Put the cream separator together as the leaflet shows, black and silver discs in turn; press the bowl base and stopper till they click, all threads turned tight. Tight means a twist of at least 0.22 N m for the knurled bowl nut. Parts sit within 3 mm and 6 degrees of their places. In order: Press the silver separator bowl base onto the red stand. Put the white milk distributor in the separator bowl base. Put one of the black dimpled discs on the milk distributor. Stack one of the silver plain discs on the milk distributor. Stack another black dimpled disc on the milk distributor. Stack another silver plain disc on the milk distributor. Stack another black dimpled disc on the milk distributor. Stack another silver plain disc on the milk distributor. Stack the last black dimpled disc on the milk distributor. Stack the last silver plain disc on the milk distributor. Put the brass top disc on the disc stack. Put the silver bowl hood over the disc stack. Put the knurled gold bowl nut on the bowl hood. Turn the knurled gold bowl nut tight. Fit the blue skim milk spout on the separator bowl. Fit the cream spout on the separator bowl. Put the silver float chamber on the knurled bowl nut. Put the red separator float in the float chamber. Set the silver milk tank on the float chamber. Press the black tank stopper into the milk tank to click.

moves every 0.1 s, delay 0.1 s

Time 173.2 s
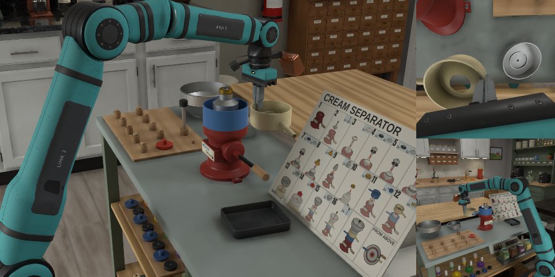C523 R540632624500600501444499583001

R491435490
R488436487
R484437483
R479440480
R473446474499501500500
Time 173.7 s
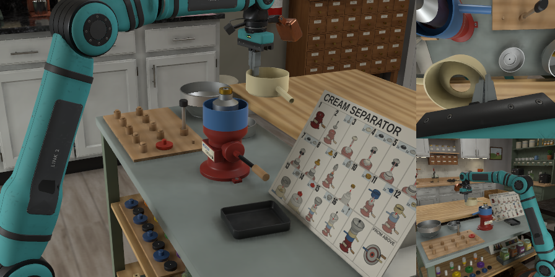C523 R535605620500600501444499583001

R468453469
R461465462
R457478458
R455494456
R456507457
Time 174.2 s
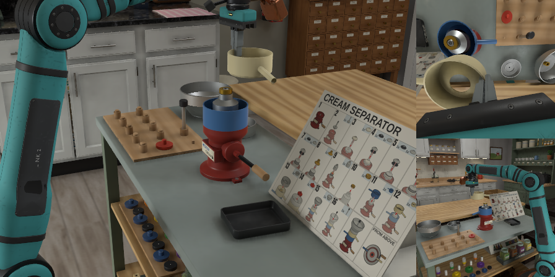C523 R520589605500600500445500583001

R461519462
R467525468
R479525479
R489520489
R496512496
